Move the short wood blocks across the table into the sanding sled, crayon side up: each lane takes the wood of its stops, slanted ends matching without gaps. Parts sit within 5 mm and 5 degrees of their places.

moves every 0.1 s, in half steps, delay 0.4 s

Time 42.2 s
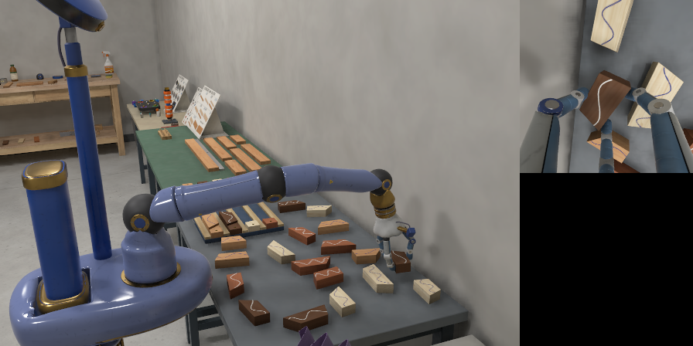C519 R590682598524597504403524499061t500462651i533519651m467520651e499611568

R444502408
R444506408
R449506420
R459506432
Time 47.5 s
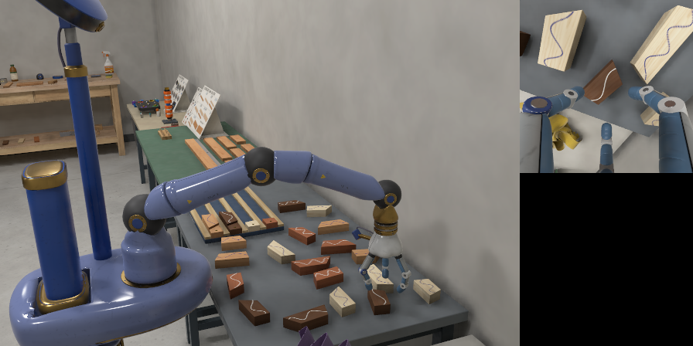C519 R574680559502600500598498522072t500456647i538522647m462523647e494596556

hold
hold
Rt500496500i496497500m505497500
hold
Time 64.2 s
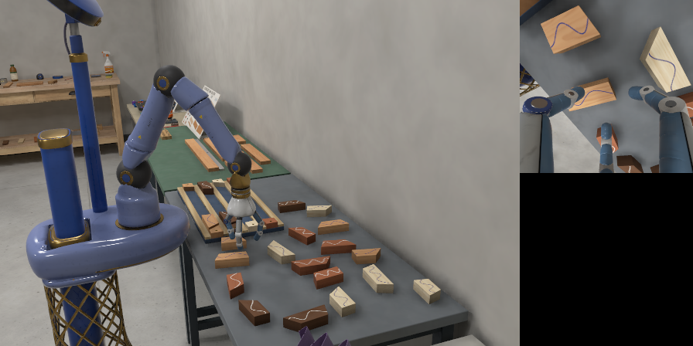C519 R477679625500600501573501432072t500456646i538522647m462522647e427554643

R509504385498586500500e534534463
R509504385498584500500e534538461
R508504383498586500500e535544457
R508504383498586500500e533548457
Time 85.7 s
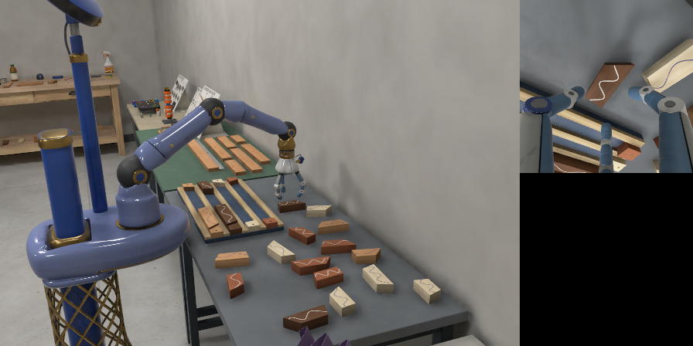C519 R517681733499600500531500405073t500456647i538522647m462522647e451589694

R502524500
R502546500502498499500
R502550500
R500540498
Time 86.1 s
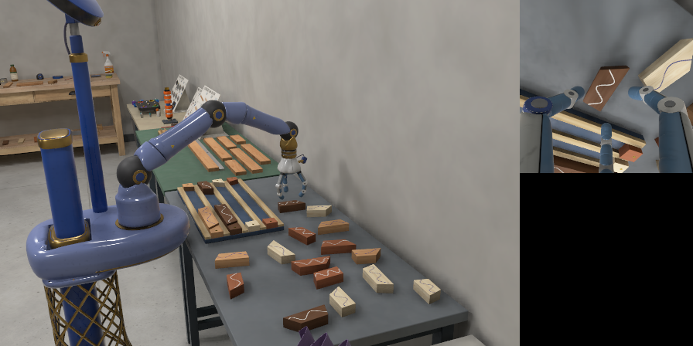C519 R519681733500600500527500404073t500456647i538522647m462522647e453591695

R500528500
R500518500
hold
hold
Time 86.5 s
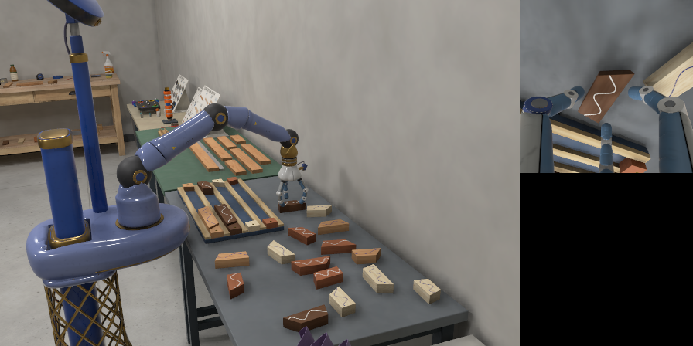C519 R519689733500600501528501404073t500456647i538522647m462522647e454594695

hold
R500500500
Rt500507500i495497500m505497500
Rt500503501i498498501m502499501
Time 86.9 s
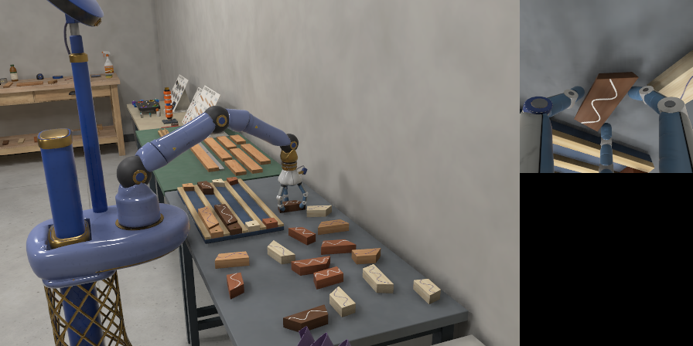C519 R519693733500600501528501404073t500456647i538522647m462522647e455596696

Rt500503501i498498501m502499501
Rt500503501i498498501m502499501
Rt500503501
Rt500503501i497499501m502499501
Rt500503501m502499501
Rt500504501
Rt500504501i498498501m502498501
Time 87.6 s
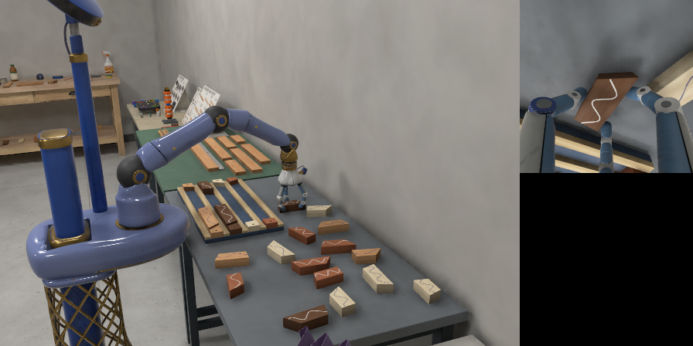C519 R519693733500600501528501404066t500460648i536520648m464521648e455596696

Rt500504501m502498501
Rt500505501
Rt500506500m502497501
Rm502496500
R500500500i499497500m502496500
R500490500
R500476500
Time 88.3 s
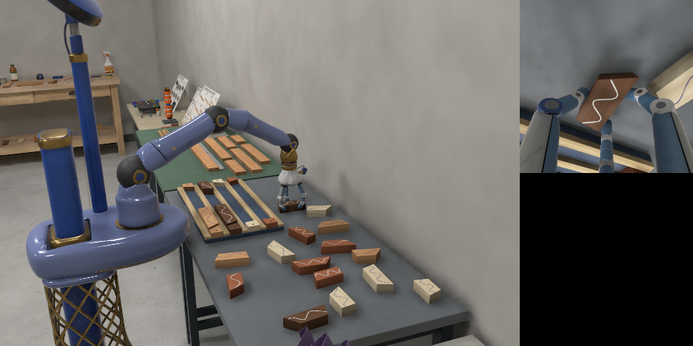C519 R519692733500600501528501404060t500463651i533520650m467520650e455596696

R500456500
R498440500
R487436501500492500500
R473442502500482500500
R447456506498468500500
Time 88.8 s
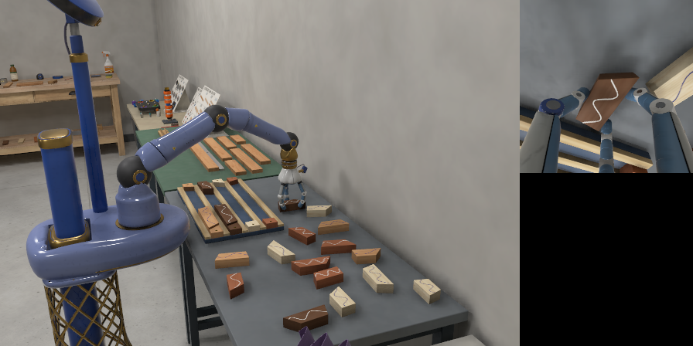C519 R519690733500600501528501404059t500463651i533520650m467519651e454595695

R424470508498452501500
R403480509500438502500
R390488510500430502500
R386494511498428501500
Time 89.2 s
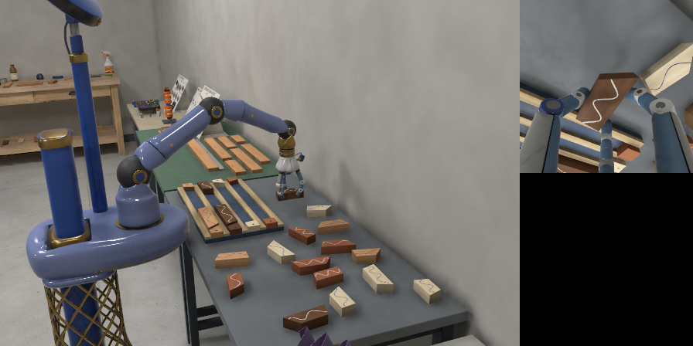C519 R517678733501600501534501406059t500463651i533520650m467519651e450586694

R386500511498426501500
R386506511500426502500
R386510511500426502500
R386512511498428501500
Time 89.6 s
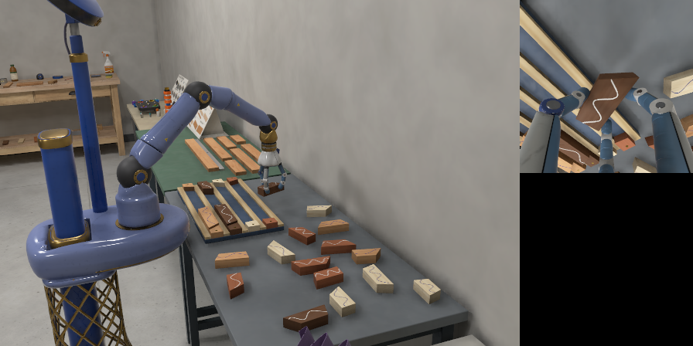C519 R497673735501600501570500429059t500463651i533520650m467519651e440572691

R388512512497430503500
R399510510499436504500
R420506509500448502500
R445502505500464502500
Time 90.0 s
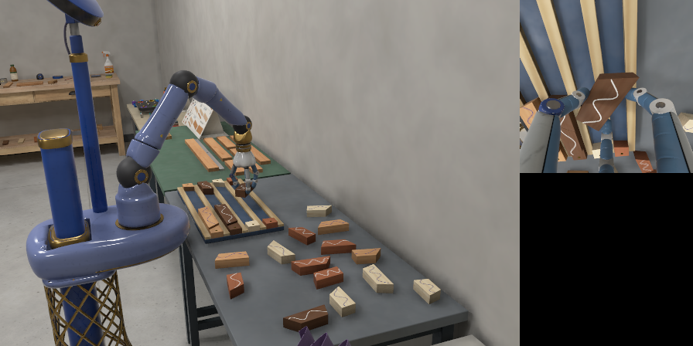C519 R472674738501600501597499476059t500463651i533520650m467519651e429563688

R465502502500478502500
R485510503
R496520501500498502500
R500526500
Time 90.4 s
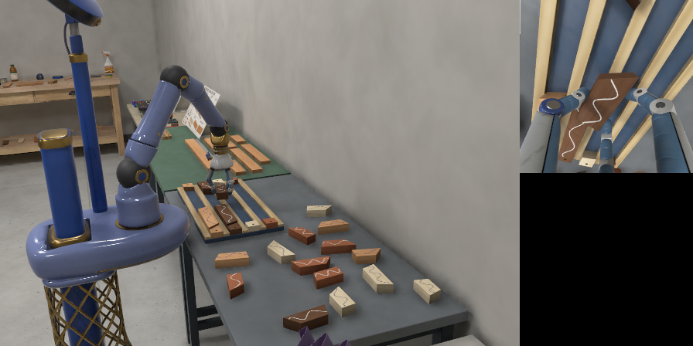C519 R451676740501600500597499523059t500463651i533520650m467519651e422559687

R500526498
R500516500
hold
hold
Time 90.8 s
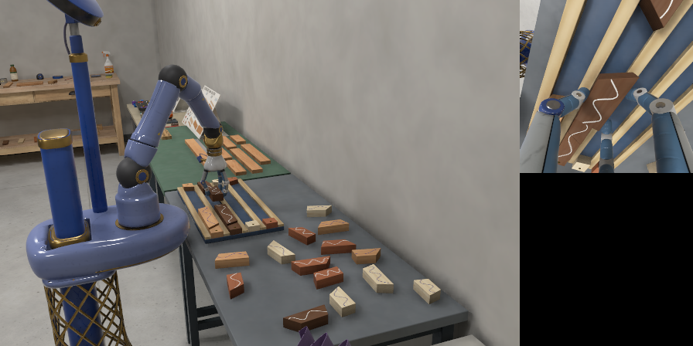C519 R446679740500600500594500533059t500463651i533520650m467519651e422559688

hold
R507504489e509500490
R511510480502500500500
R508514483
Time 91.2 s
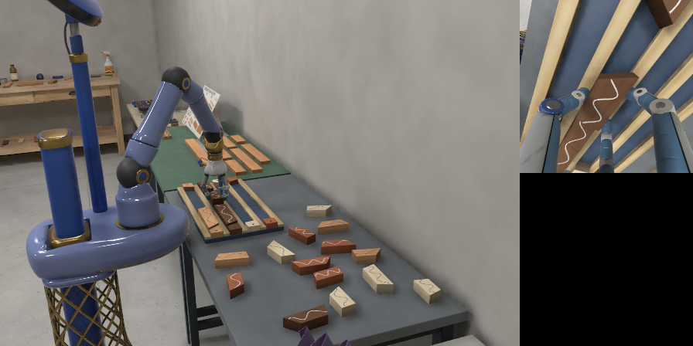C519 R446683740499600500594501533059t500463651i533520650m467519651e424561690

R501516494
R500514498
R503510497
R501506496
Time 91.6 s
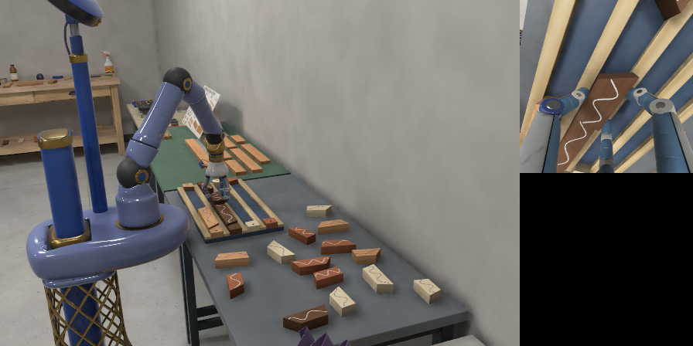C519 R448684738499600500595501533059t500463651i533520650m467519651e425561688

R500506498
hold
hold
hold
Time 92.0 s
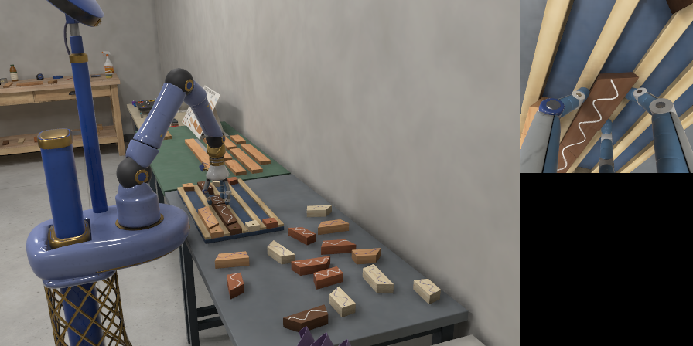C519 R448687737499600500594501533059t500463651i533520650m467519651e427562689

Rt500503500i499499500m501498500
Rt500499500i499500500m500499500
Ri501500500m499500500
R500498500t500498500i502501500m498501500
R502492500t500498499i503501499m497501499
R502482500t500497499i503502499m497502499
R502474500t500496497i504502498m497501498
R504470499t500496497i505502498m496502498
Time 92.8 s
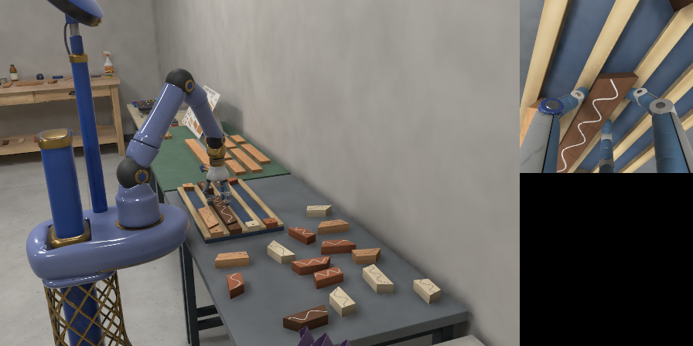C519 R448687737499600500594501533061t500461651i533520650m467520651e427562689

R513468497500506500500t500495497i507503498m495503497
R529470493500518498500t500497498i503501498m498501498
R557476487500534498500t500500499i500499499
R585484481500548498500i498498500
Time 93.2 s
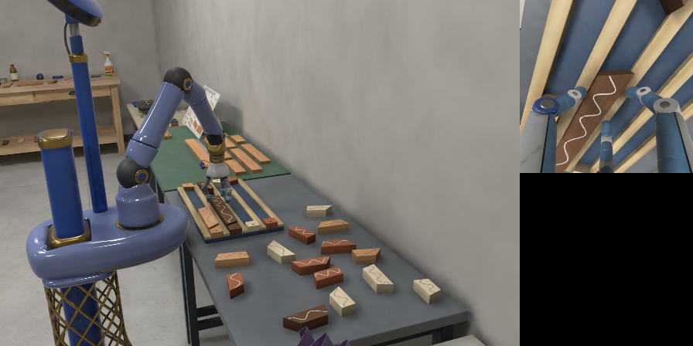C519 R448684737499600501595501533068t500458650i536522649m464521650e426561688

R608492477500560500500i498499500m501499500
R622494474500570498500
R626496471503574497500
R626500471503572497500
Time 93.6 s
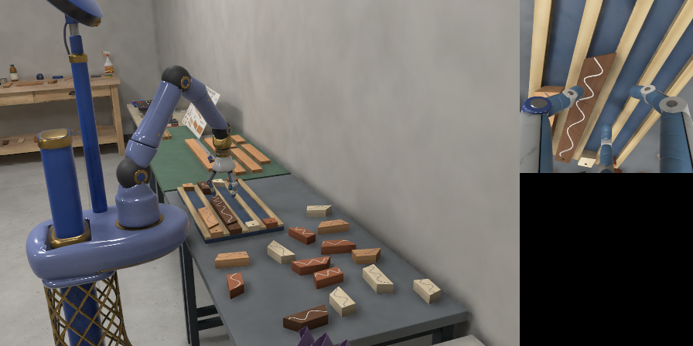C519 R455678736500600501598499519075t500454647i540523647m461523647e425559685

R628504471503574497500
R628506471503574497500t500501500
R626508471503572497500
R626512473503572497500
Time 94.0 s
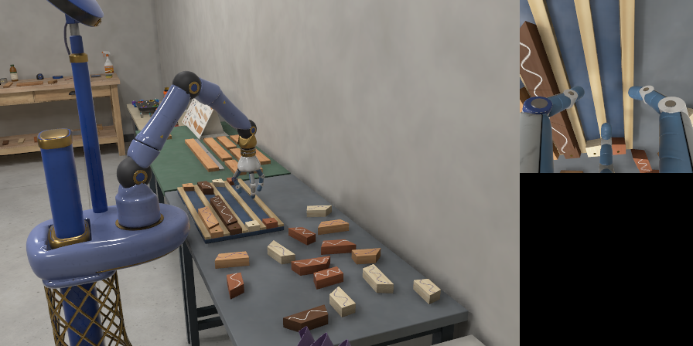C519 R483676730501600501593499464073t500455647i539522647m462522647e433564685

R626512473503574495500
R624512474503572495500
R610508477505562497500
R591506481505552497500
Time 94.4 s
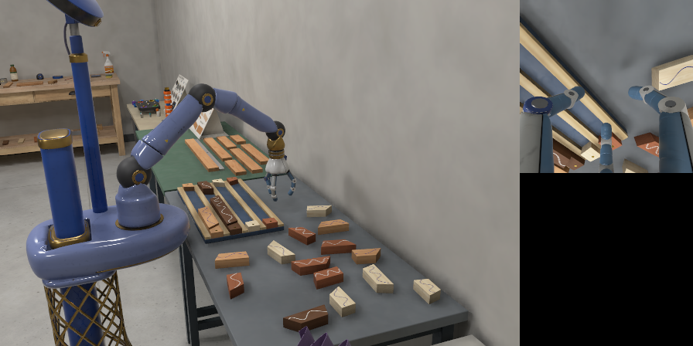C519 R508678724502600502566500425072t500456647i539522647m462522647e445575687

R563504486503538497500
R539502493501522496500
R519500498501510496500
hold
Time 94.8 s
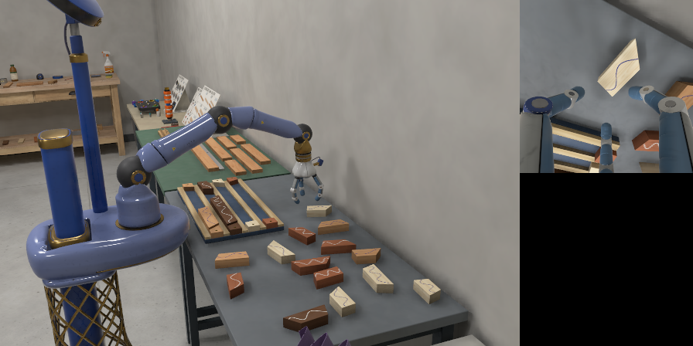C519 R536680718504600502515502401072t500456647i539522647m462522647e458595688

R500500500
hold
hold
hold
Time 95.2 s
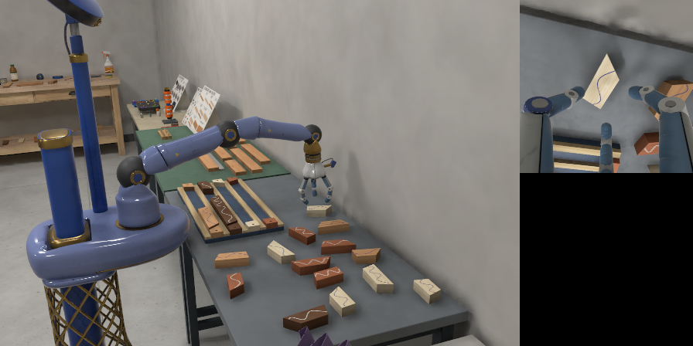C519 R543680717506600502500502400072t500456647i539522647m462522647e464607687

Rt500495500i496497500m505497500
hold
Ri496497500m505497500
Ri496498500m505497500
Ri496498500
Ri496498500m503498500
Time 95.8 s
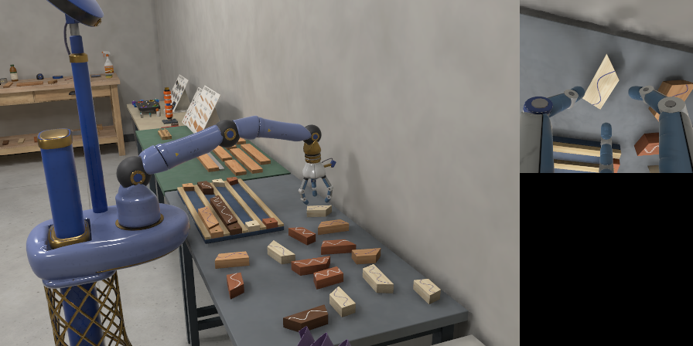C519 R543680717507600502500502400072t500456647i538522647m462522647e464607687

Ri497498500
hold
hold
R502524499502500500500i499500500
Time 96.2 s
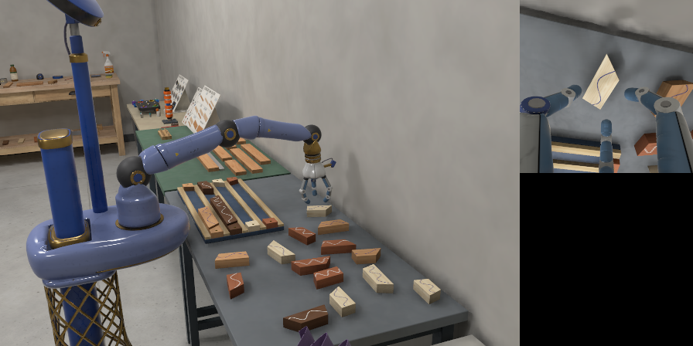C519 R543680717507600502500502400065t500451647i533519647m469518647e464607687

R503546497
R502550499
R500540500
R500528500
R500518500
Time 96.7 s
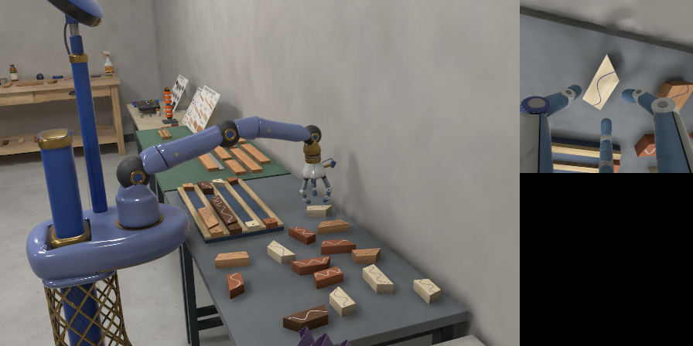C519 R543682717507600503500503400062t500451647i530517647m470517647e464608687

hold
hold
hold
Rt500507500i498499501m503499501
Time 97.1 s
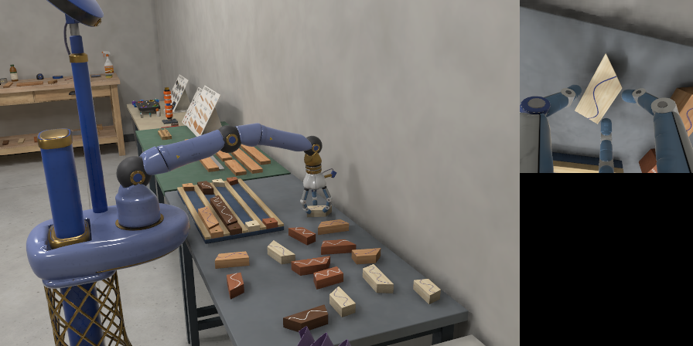C519 R544691716506600503500503400062t500451647i529517647m470517647e465612687

Rt500503502
Rt500503502i498499501
Rt500503502i498498501m502498501
Ri498498501m502498501
